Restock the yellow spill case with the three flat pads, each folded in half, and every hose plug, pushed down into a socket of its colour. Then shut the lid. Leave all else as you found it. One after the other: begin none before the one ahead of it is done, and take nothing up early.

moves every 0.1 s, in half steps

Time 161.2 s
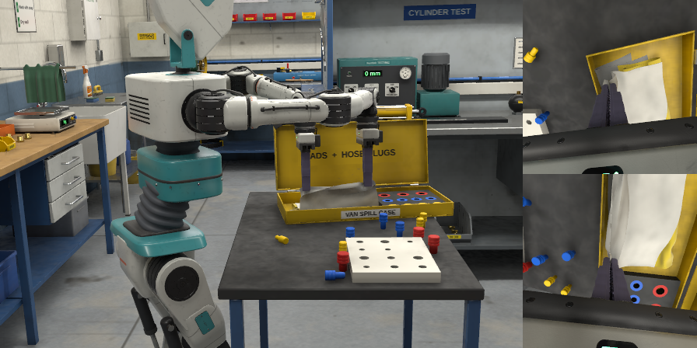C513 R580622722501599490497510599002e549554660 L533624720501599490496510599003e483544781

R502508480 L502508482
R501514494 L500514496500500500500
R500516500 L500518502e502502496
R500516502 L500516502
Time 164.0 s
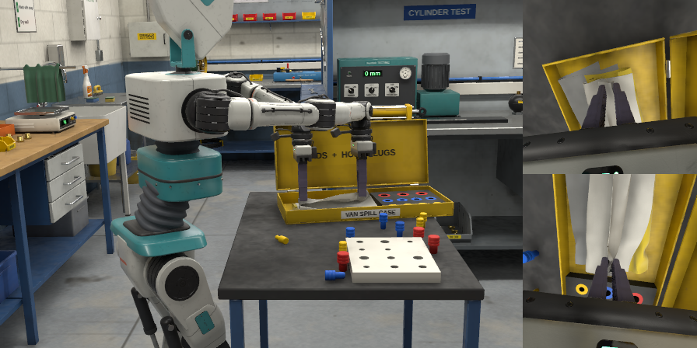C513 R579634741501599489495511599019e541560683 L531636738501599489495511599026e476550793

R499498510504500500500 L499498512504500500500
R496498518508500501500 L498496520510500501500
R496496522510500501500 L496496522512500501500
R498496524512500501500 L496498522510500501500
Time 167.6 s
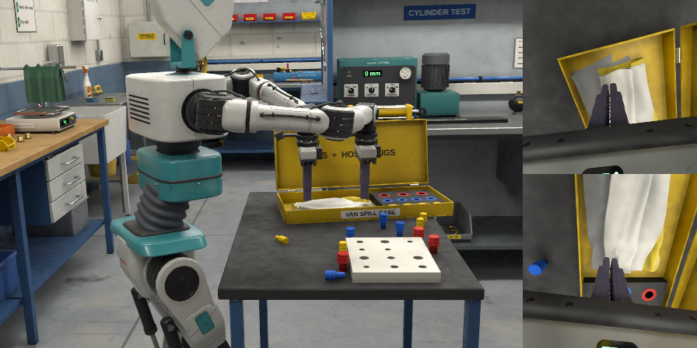C513 R579633729500599510499490599003e550562653 L534633728500599510498490599003e485545774

L500504496500500500500
hold
hold
R500510500498500502500 L502512504498500500500
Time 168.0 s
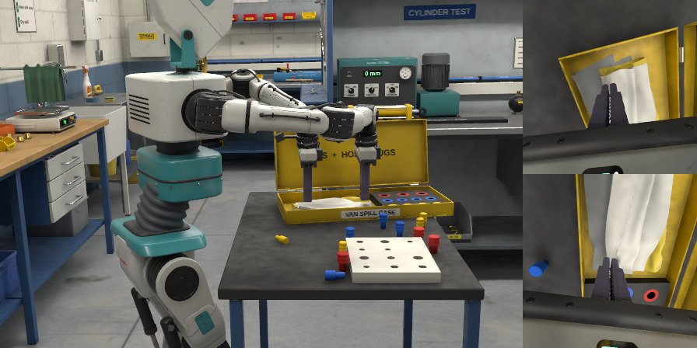C513 R579634728500599510499490599003e550562652 L534634728500599510498490599003e485546774

R500520502494500501500 L503524508494500499500
R500526502492500499500 L503530510492500499500
R500524502494500499500 L501528508494500499500
R500518500 L500520504496500500500
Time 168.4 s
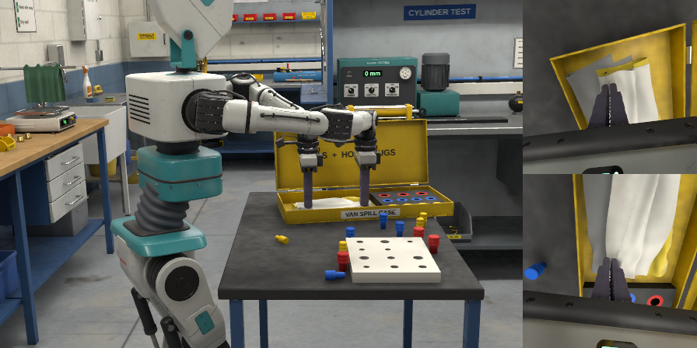C513 R579639729500600506499494600003e549564656 L535640730500600506498494600003e485550777

R500514502 L500514504
R500512504 L500514504
R499510506 L500512504500500500497
R499506508500500500497 L499506508500500500503
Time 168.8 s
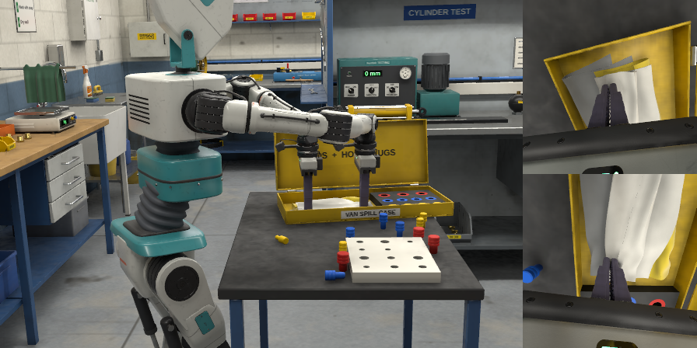C513 R579642729500600505499494600003e549565658 L535642730500600505498495600003e484552778

R499502512 L497506512
R499502516 L497504514
R498500518500500500509 L499502516
R499500516 L499500516
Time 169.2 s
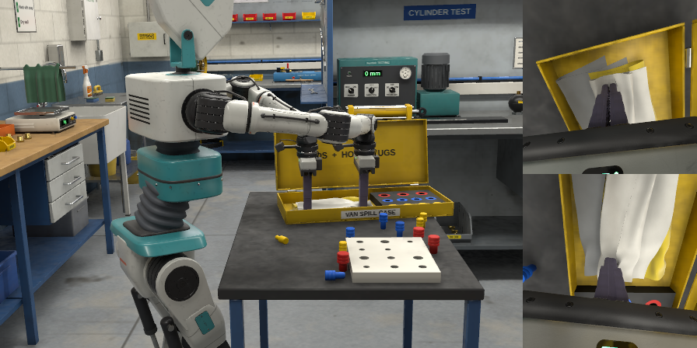C513 R578642733499600505499495600000e548566661 L535643733500600505498495600003e484552780

R499500516 L497498514
R499500516 L499498514e498490506
R499500514 L499500512
R499500508 L499500508
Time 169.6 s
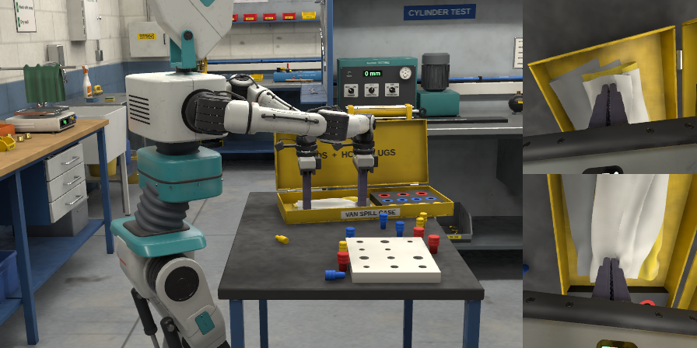C513 R578642736499600505499495600002e547566665 L534643736500600505498495600003e483550782

hold
R500500500
hold
R500500502
R499500508 L499500506502500500500
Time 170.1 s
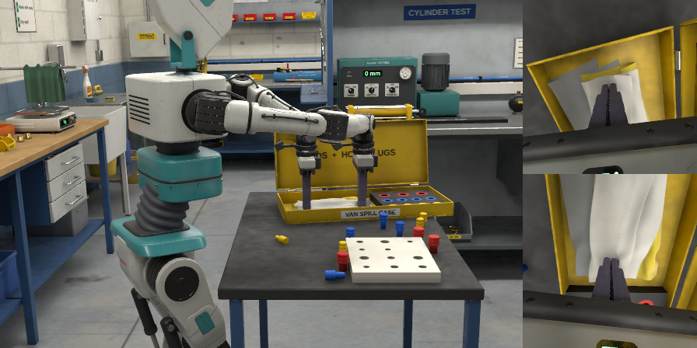C513 R578642736500600505499495600002e547566665 L534643737500600505498495600003e483550782

R497500516502500500500 L499500514
R496500520 L498500518504500500500
R498502520504500498500 L498500518
R498502520 L498500518504500500500
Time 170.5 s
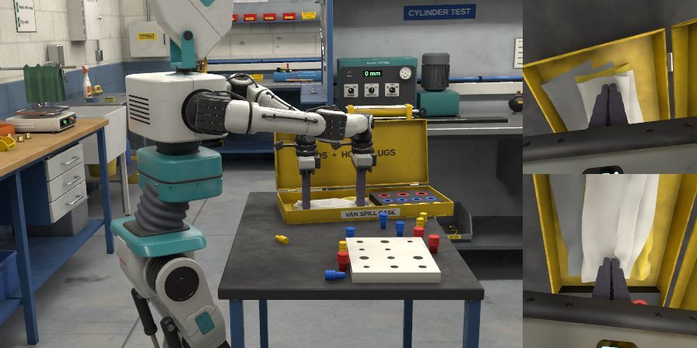C513 R577642740500600507499493600002e547566668 L534643740500600507498493600003e482550783

R498500520504500500500 L496498518
R496500522 L497500516502500500500
R496500520502500500500 L498500518504500500500
R498500520504500500500 L498500518
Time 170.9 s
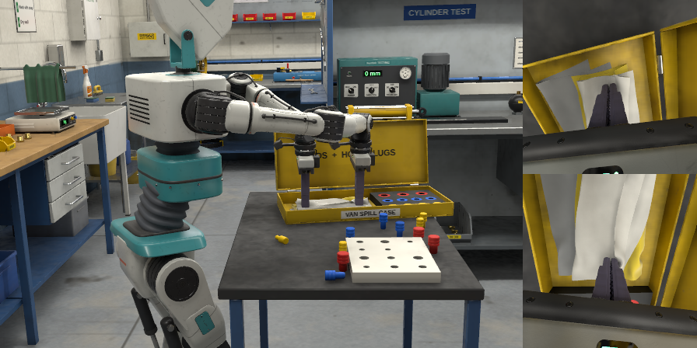C513 R577642745500600509499491600002e545566671 L533643744500600510498490600003e481550785

R498500520 L498500518502500500500
R498502518502500498500 L498500518504500500500
R498500518504500498500 L499500516
R499500510 L499500508
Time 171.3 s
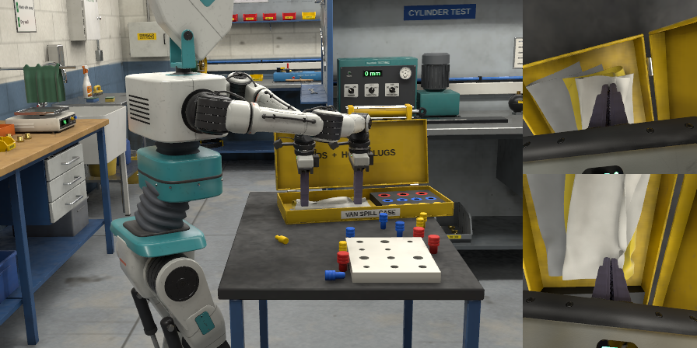C513 R576642749500599512499488599002e545567673 L533643748500599512499488599003e481549786

R500500504
hold
hold
R500496502 L500496502502500500500
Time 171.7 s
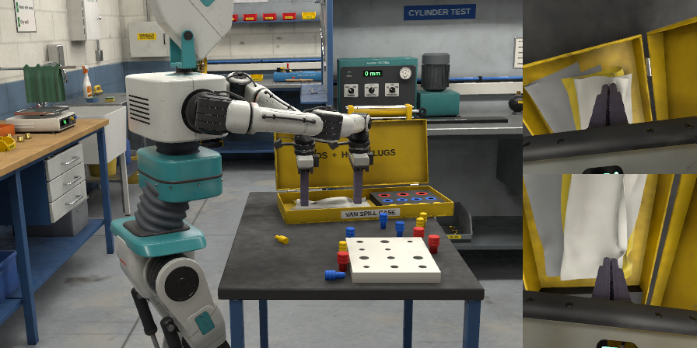C513 R576642750500599512499488599002e544567674 L533643748500599512499488599003e480549786

R500492504502500500500 L500494504
R500490504 L500494504502500500500
R500492504502500500500 L500494504502500500500
R500488504502500500500 L498492504502500500500
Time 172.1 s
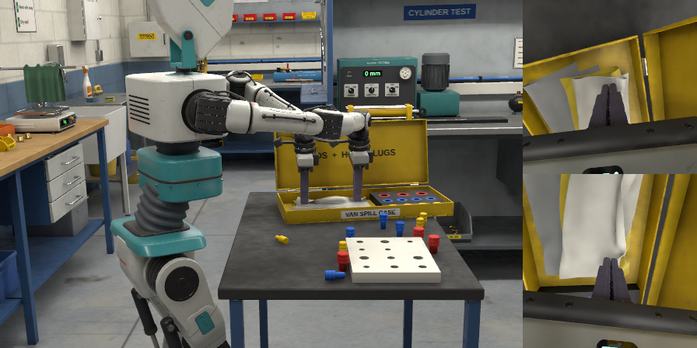C513 R576640751500599514499486599002e545566673 L533641749500599514499486599003e480548786

R500484502502500500500 L498492506502500500500
R500482500502500500500 L499492508502500500500
R500484500502500500500 L499494508504500500500
R500482500502500500500 L499494508
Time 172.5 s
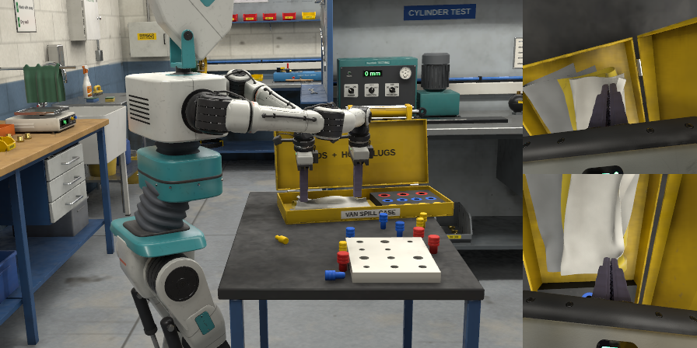C513 R576637751500599515499485599002e545565672 L532640750499599516499484599003e480547787

R500480498502500500500 L499494510
R500478496502500500500 L499494512502500500500
R500478496502500500500 L499494512
R501478494 L499498514504500498500
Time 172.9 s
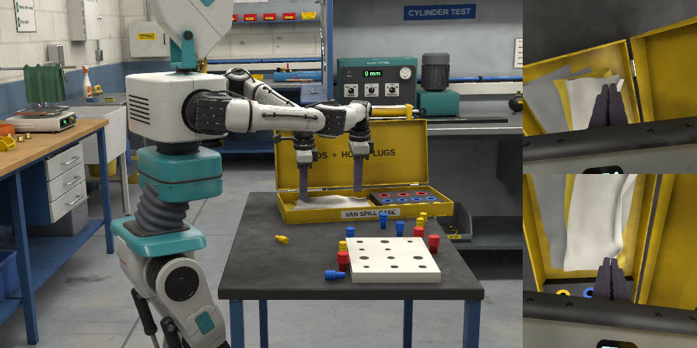C513 R576632750500599517499483599002e546563670 L532638753500599517499483598003e479546788

R503480490 L499500516504500498500
R503482488 L499502514504500500500
R503482488 L497500514504500500500e502490496
R503482490 L497496512504500500500e500488498
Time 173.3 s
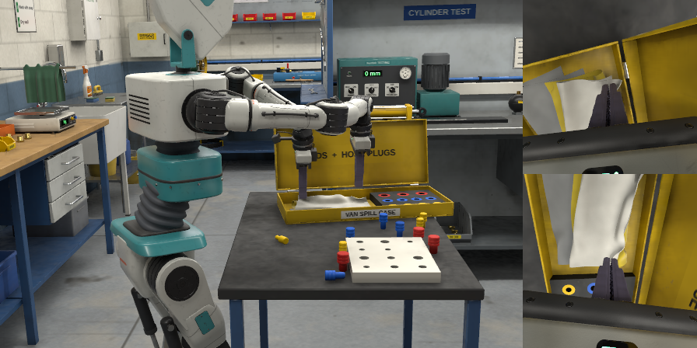C513 R577627747500599517499483599002e547561667 L532638756500598521498479598003e479545788

R503482488 L498490506
R503486486 L496482498498500500500
R505488486 L495472488496500500500
R505488488498500500500 L493468483496500502500
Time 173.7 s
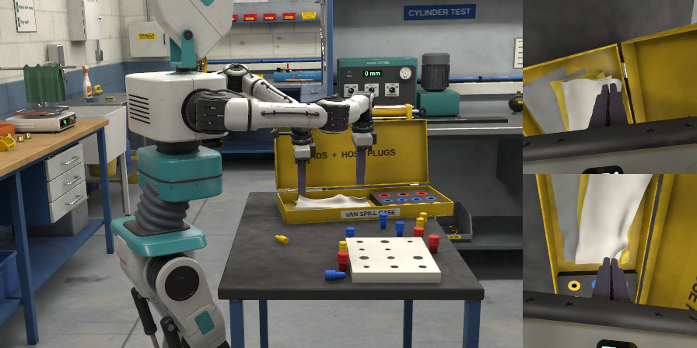C513 R578624745500599517499483599002e548559664 L531634755500598519499481598003e478542789

R505488486 L492472481494500501500
R503490486496500500500 L486478475492500499500
R503490486 L477486468488500499500
R503488488 L473488464486500501500
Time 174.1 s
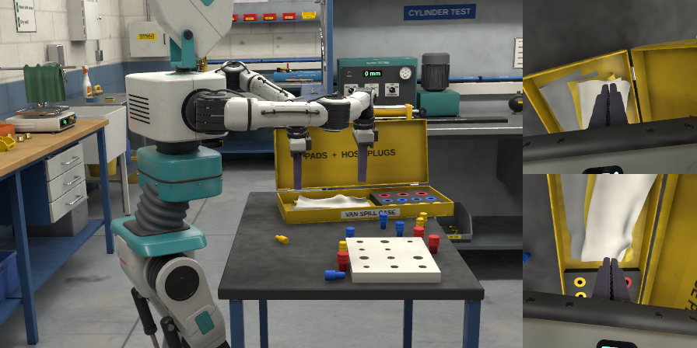C513 R579622742500599515499485599002e549557663 L527629749501599512498488599003e476540791

R505490488498500502500 L477490466488500501500
R503494492 L486494479492500501500
L495498494
hold
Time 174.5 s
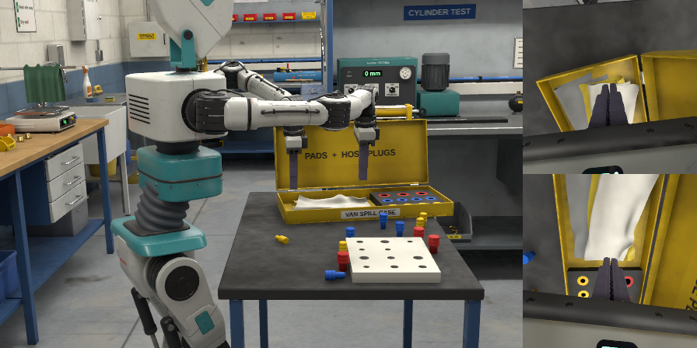C513 R579621740500599514499486599002e549557662 L524628745500600507499493600003e475540793

hold
R499498490502514500536 L492510495498500500500e498498502
R498498482506528502500 L487518491496500500500
R498496480508534505500 L485518491494500499500
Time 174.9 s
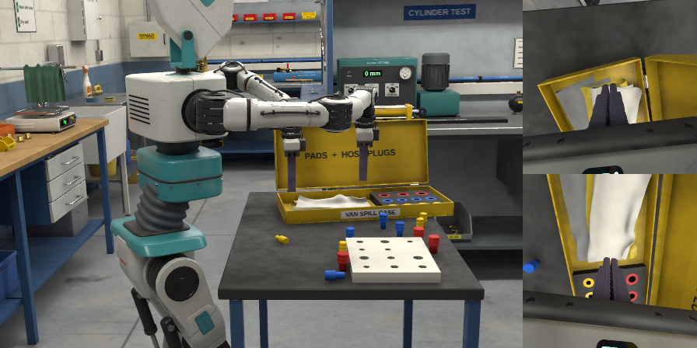C513 R579620738501599517513483598002e549557658 L522630744500600505499495600003e475540794

R498496480508534505500 L483518491494500499500
R498498480508532505500 L483518491494500499500
R498498480508532505500 L485518493494500501500
R498498480506534504500 L490520495
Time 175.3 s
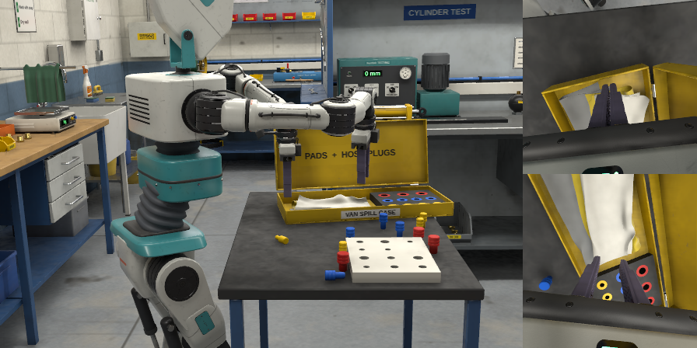C513 R578619733503598522538479590038e550558649 L519634742500600500499500600003e473543796

R498496480506534504500 L496520498498500500500
R500496478508532505500 L500520500
R500496478508532505500 L500520500
R498496480508534505500 L500520500
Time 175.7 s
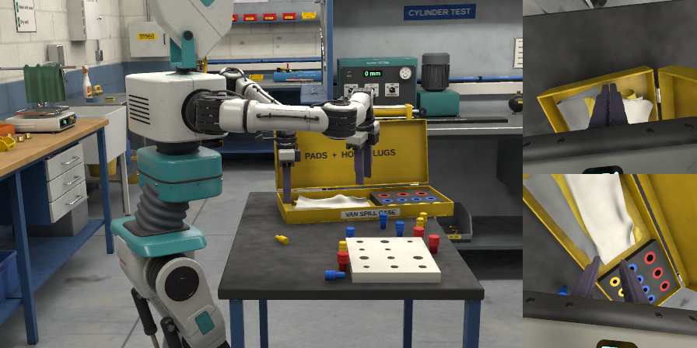C513 R578618729506596526560476576038e550559641 L519639742500600500499500600003e474546797

R498498480506534504500 L500518500
R498498480506532504500 L496512502
R498496480508532505500 L492504501
R498496480508532505500 L488500501
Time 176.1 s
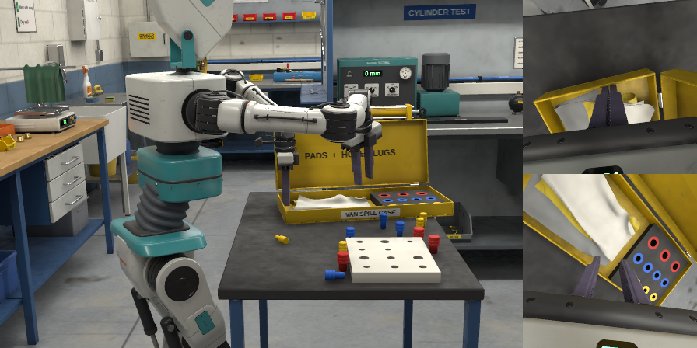C513 R577618724510595529578474556038e549559634 L517641742500600500499500600003e474547797

R500496478506532504500e494496471 L486498503
R500498478506534504500e494490471 L486500503
R498496478508534505500e493498469 L478500504
R496494480508532505500e492502471 L470500503
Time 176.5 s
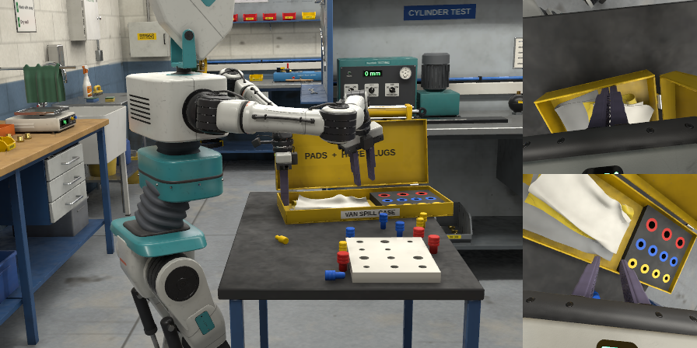C513 R578617719514594531591475533038e548559627 L517641743502600500498500600003e473546798

R496494480508532505500 L464500503
R498494478506534504500 L458502502
R496494478506534504500 L460502503e491490509
R496496478506532504500 L462502501
